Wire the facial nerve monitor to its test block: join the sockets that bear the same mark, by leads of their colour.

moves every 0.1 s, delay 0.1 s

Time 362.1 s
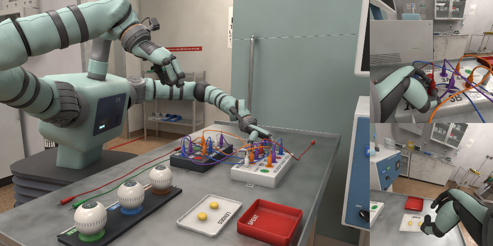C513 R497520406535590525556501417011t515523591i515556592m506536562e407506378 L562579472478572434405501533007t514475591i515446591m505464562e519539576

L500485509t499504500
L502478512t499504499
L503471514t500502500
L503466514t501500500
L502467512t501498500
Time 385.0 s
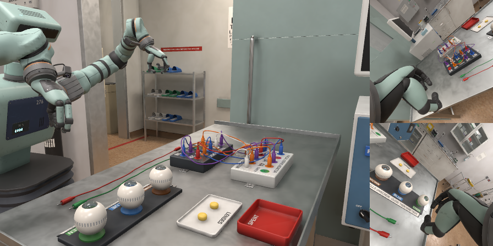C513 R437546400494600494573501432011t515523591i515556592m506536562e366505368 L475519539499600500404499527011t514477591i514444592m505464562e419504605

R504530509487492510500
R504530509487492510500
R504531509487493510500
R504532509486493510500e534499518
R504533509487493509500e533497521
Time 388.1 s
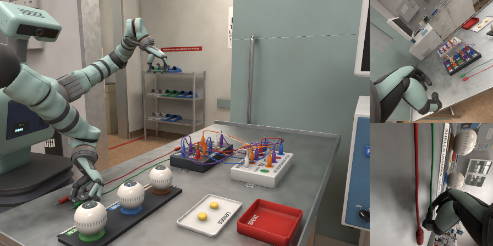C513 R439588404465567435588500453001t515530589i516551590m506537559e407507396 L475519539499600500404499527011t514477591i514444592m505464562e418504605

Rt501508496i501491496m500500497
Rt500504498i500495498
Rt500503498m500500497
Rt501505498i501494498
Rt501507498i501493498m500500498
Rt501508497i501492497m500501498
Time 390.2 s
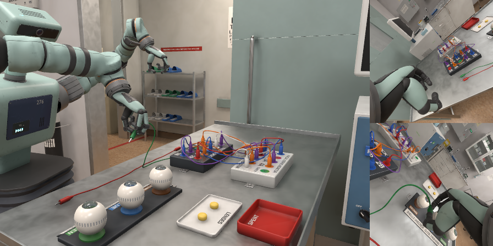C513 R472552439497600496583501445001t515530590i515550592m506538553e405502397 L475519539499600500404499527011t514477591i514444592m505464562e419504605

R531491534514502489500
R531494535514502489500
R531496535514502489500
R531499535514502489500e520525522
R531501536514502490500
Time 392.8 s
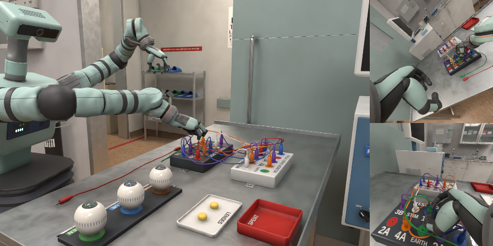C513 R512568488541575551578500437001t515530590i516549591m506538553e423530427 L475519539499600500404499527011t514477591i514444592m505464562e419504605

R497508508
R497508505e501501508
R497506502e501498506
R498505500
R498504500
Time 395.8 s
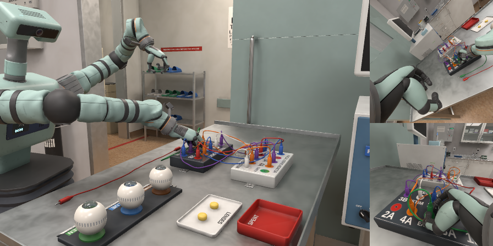C513 R512578490541576551578500437001t517530591i515549591m506538553e424534430 L475519539499600500404499527011t514477591i514444592m505464562e419504605

hold
R499503501
hold
R499504501
hold
hold
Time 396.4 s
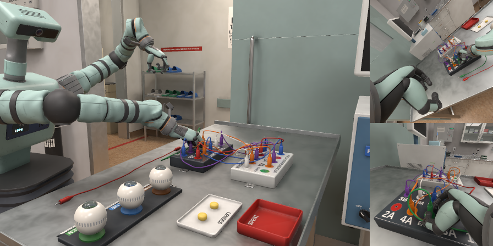C513 R512579491541576551578499437001t517531591i515550591m506538553e424534431 L474519539499600500404499527011t514477591i514444592m505464562e419504605

R499504501
hold
R500504501
R500505501
hold
hold
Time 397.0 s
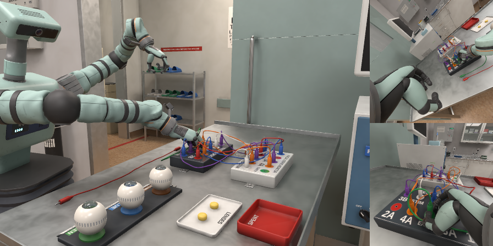C513 R512579491541576551578499437001t517531590i515550591m506538553e424534431 L474519539499600500404500527011t514477591i514444592m505464562e419504605

hold
R499504501t501523483i505478484m500499500
R499502500t500514491i503486492m500499504
Rt498501498i500498498m500500505
Rt497495500i499504500m500499507
Rt497494500i499505500m500498505
R499500500t497494501i499505501m500499504
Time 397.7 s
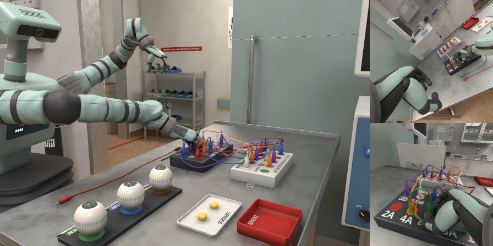C513 R512579491541576551578500437004t516528590i515552591m506537559e424534431 L475519539499600500404499527011t514477591i514444592m505464562e419504605

Rt499497501i500502501
Rt500499500
Rt501501500i500499500
R500496499496498502500
R500492499491494506500m500500501
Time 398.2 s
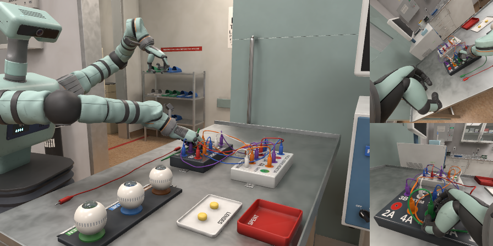C513 R512579491539578549579499438008t515525590i515554592m506536562e424533431 L475519539499600500404499527011t514477591i514444592m505464562e419504605

R500489500489492508500
R500489500489492508500
R499489499488492508500
R499489499488492507500
R499491499488493507500
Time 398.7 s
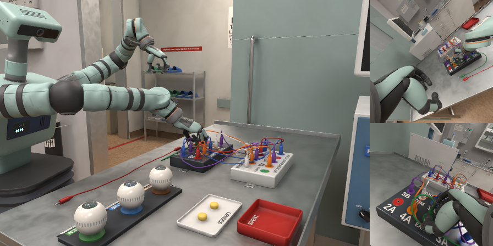C513 R512574490520592535587500451008t515525590i515554592m506536563e423528440 L475519539499600500404499527011t514477591i514444592m505464562e419504605

R499495499487492506500
R499497499487492506500
R498498499490494504500
R497498499494497502500
R497499499498499500500
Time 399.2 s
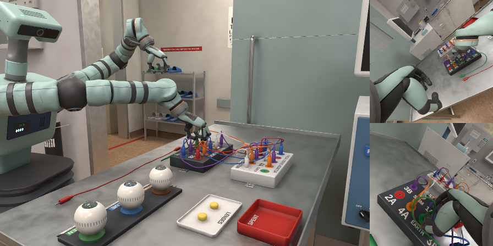C513 R512574490507598518592500461008t515525590i515554592m506536563e422529453 L475519539499600500404499527011t514477591i514444592m505464562e419504605

hold
Ri500498500
Rt500504500i501495500
Ri501495500
Rt500499500i501495500
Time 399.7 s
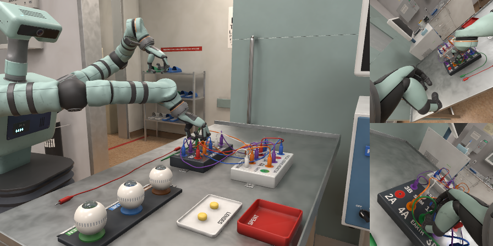C513 R512574490508598518592500462003t515527591i515550592m506536563e422529453 L475519539499600500404499527011t514477591i514444592m505464562e419504605

R497498498i501495500
Ri500495500
Ri500495500
Rt500506497i501495496m500500499
Rt501513494i502491493m500500497
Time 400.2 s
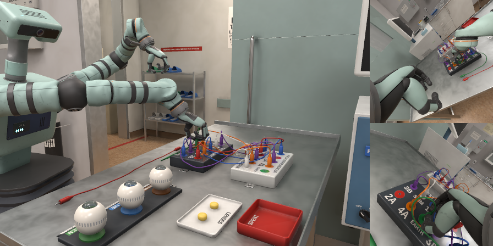C513 R512574490508598518592500461003t515525591i516545592m506536562e422528453 L475519539499600500404499527011t514477591i514444592m505464562e419504605

Rt501515493i502489491
Rt501512494i502489492m500500497
Rt501513494i502488492m500500497
hold
Rm500500497
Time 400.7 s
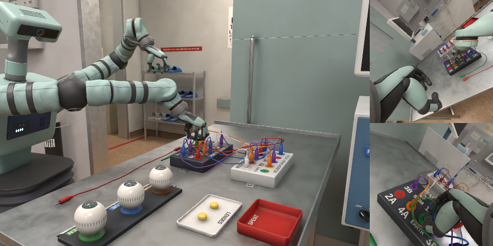C513 R512574490508598518592500461003t514526591i515546592m506536557e422528453 L475519539499600500404499527011t514477591i514444592m505464562e419504605

hold
hold
Rm500500498
hold
hold
Rm500501499
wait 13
R497499499
R497500499
R497502499
R497503499t502516492i503485489m500501499
R497505499t503518490i504483487
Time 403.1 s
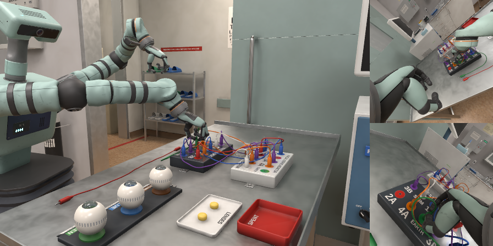C513 R512574490508598518592499461003t514526590i516546592m506537553e422528453 L475519539499600500404499527011t514477591i514444592m505464562e419504605

R497507499t503521488i505481485
R497508499t503523486i504480484
R498508500t503525484i505479482
R498509500t503525484i506478481
R497508501
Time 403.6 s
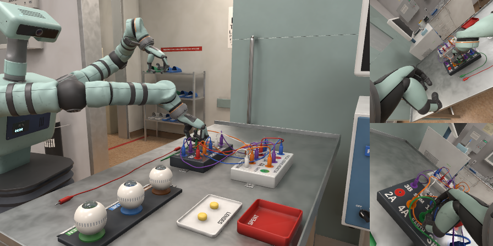C513 R512576489508598518592499461003t515527590i516546591m506538553e422530452 L475519539499600500404499527011t514477591i514444592m505464562e419504605

R497508501
R498508501
R498510501
R498512501
R498513501
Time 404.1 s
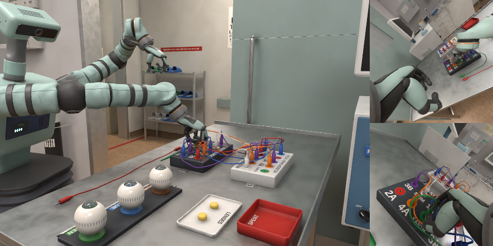C513 R512576489509598518592499461003t515527590i516546591m506538553e422530453 L474519539500600500404500527011t514477591i514444592m505464562e419504605

R500499499500500500500
R500496500
Rt504525482
hold
hold
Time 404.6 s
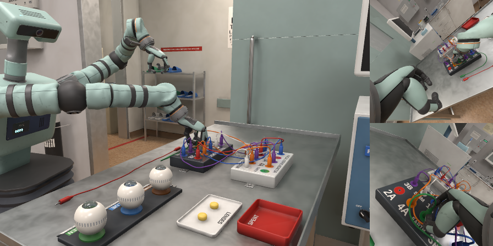C513 R512577489509598518592499461002t514527591i516545592m506538553e422530452 L475519539499600500404499527011t514477591i514444592m505464562e419504605

hold
R498499499
hold
hold
hold
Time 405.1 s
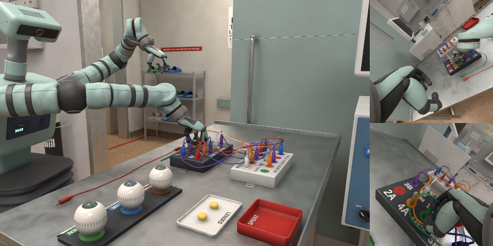C513 R512577489509598518592499461002t514527591i516545592m506538553e422530451 L475519539499600500404499527011t514477591i514444592m505464562e419504605

R498499499 L499499499
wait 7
Rt504525482i505479481
Rt502513493i503489492
Rt500499500i500499500
Ri500501500
Rt500498500i500502500
Rt500498500i499503500
R497498499t500496500i499504500
Rt501495499i499508499m500499504
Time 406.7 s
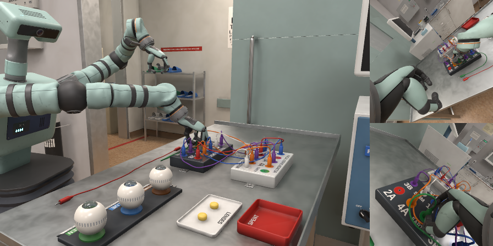C513 R512577489509598518592499461007t513523591i515548592m506538553e422530451 L475519539499600500404499527011t514477591i514444592m505464562e419504605

Rt501498499m500498506
Rt501502500m500498506
Ri500502500m500500505
Rt500503500i500501501m500500504
hold
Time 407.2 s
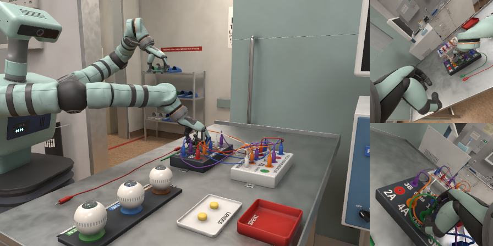C513 R512577489509598518592499461009t514524591i515554592m506536561e422529450 L475519539499600500404499527011t514477591i514444592m505464562e419504605

R497496497501500499500
R496493494503500499500
R495486489506500498500
R493479485509500496500t500499500i499501500
R491473483510500496500i499502500
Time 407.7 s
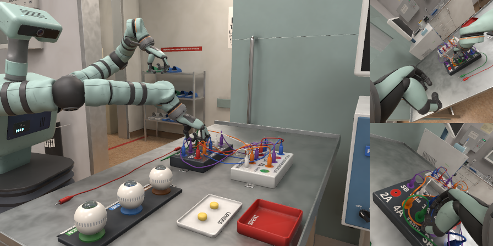C513 R511570484513595528592498461009t514524591i514555592m506536562e423524438 L475519539499600500404499527011t514477591i514444592m505464562e419504605

R491469484511500496500i500501500
R493472488510499497500
R495478492507500498500
R497487496504500498500
R498494498
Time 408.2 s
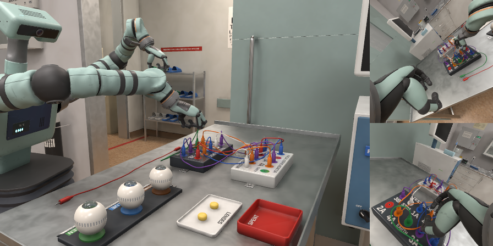C513 R509559480518590540592498461010t514523591i514556592m506536562e421519424 L475519539499600500404499527011t514477591i514444592m505464562e419504605

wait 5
R498498499
hold
hold
hold
B501505500
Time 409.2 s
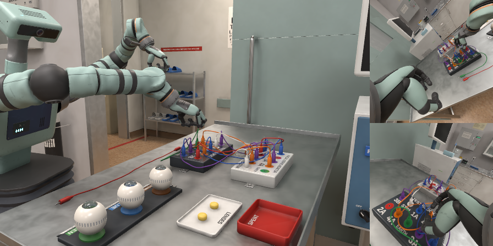C513 R508559480518590540592499461010t514523591i514556592m506536562e421518423 L475519539499600500404499527011t514477591i514444592m505464562e419504605

B503518499
B506533497
B508542497
B508543497
B507535498
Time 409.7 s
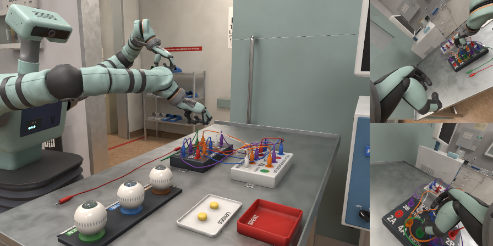C513 R518560497518590539592499460010t514523591i514556592m506536562e428519438 L485520557499600499404499528011t514477591i514444592m505464562e427504620

B504519499
hold
hold
hold
hold
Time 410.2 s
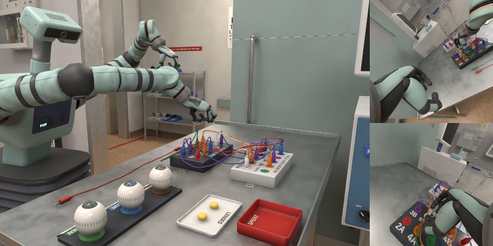C513 R518559497519590540592498460010t514523591i514556592m506536562e430518441 L484518556500600500404500528011t514477591i514444592m505464562e430504624

hold
hold
hold
hold
hold
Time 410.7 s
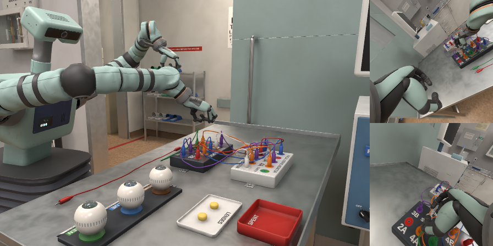C513 R518559498519590540592498460010t514523591i514556592m506536562e430518442 L485519558499600500404499528011t514477591i514444592m505464562e430504624

R497498498
R492498494497500501500
R485496486494501502500
R476494477492502504500
R469494470490502505500
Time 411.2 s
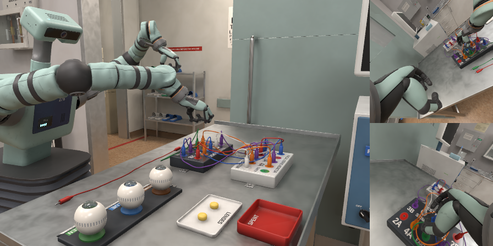C513 R512559492516593532591498459010t514523591i514556592m506536562e428514437 L485519558499600500404499528011t514477591i514444592m505464562e430504624

R466493466488501506500
R464494464487502507500
R463495464487502507500
R462495463487502507500
R462496462487502507500
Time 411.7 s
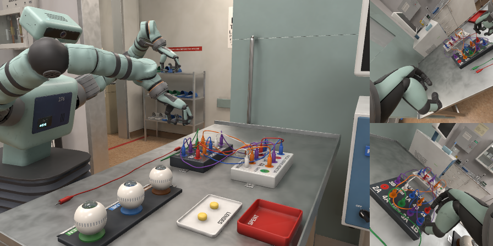C513 R491556470505600507590498456010t514523591i514556592m506536562e418501424 L485519558499600500404499528011t514477591i514444592m505464562e430504624

R462496463487502507500
R463497463488502507500
R463498463488502507500
R463498463488502507500
R463498462489502507500
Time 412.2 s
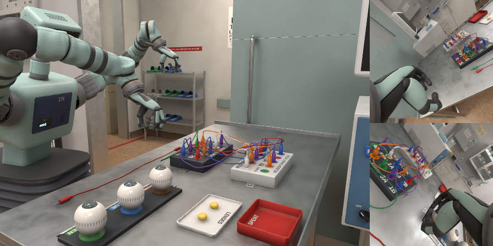C513 R470556450494599485588498453010t514523591i514556592m506536562e405492414 L485519558499600500404499528011t514477591i514444592m505464562e430504624

R463500462489501507500
R462502463489501507500
R463504463489502507500
R464507463489502507500
R464512464489502507500
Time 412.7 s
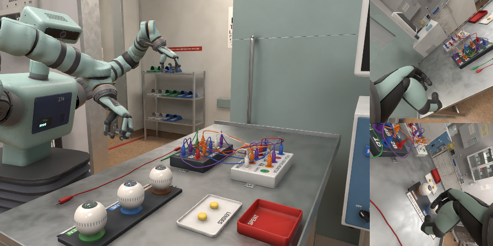C513 R452558431483593469587500451010t514523591i514556592m506536562e391488405 L485519558499600500404499528011t514477591i514444592m505464562e430504624

R465516465489502506500
R467522467489502506500
R469526470491502506500
R475526475493501505500
R482524482494501504500
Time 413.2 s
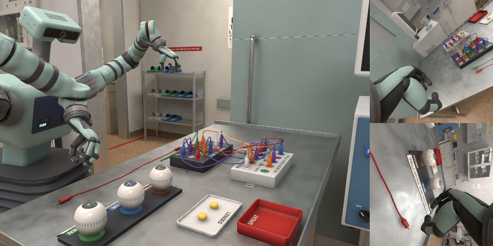C513 R435571414473584454586500449010t514523591i514556592m506536562e385491399 L485519558499600500404499528011t514477591i514444592m505464562e430504624

R488519488496501502500
R492513493498500501500
R495506497499500501500
R498501499
R499499500
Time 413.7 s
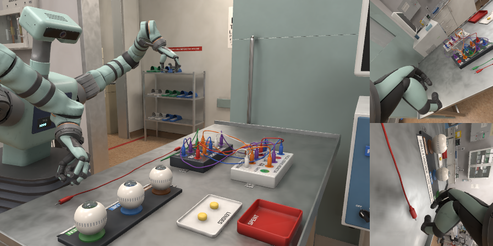C513 R431577410470582451586500448010t514523591i514556592m506536562e387494399 L485519558499600500404499528011t514477591i514444592m505464562e430504624

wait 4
R500499500
hold
hold
hold
R498501500497500501500
R497505500494499503500
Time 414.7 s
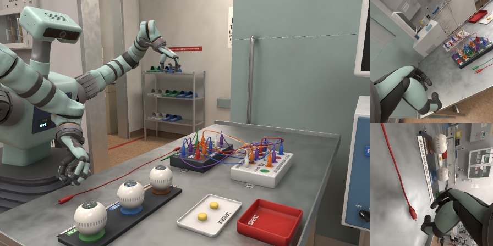C513 R431578410470581450586500448010t514523591i514556592m506536562e389493400 L485519558499600500404499528011t514477591i514444592m505464562e430504624

R496511500491498505500
R496515500490499506500
R496517500491499505500
R496517500493499503500e524514510
R497513499496499502500e516513506
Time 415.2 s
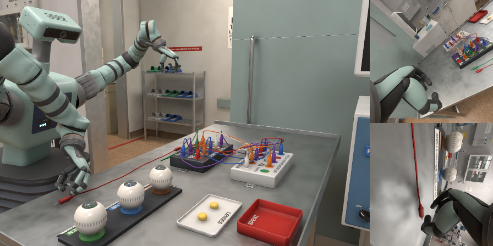C513 R430585410464569437587500450010t514523591i514556592m506536562e403497408 L485519558499600500404499528011t514477591i514444592m505464562e430504624

R498508499
R499503500
R499500500500500500500
hold
Rt501501500i500499500
